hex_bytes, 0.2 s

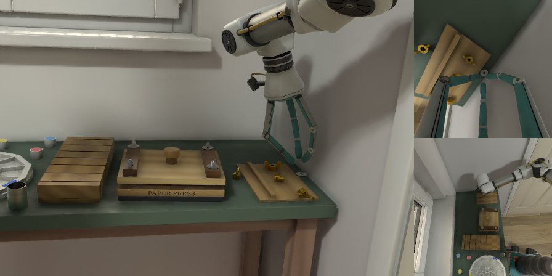R 218 334 957, 30 95 6, 92 -31 25, 16, tips 0 -14 199, 13 7 199, -12 8 199. Base. Camera 380, 2 30 95, 100 -5 0

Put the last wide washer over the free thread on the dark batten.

81683782A7FF7E9853E89800800800800800800800800800800800800
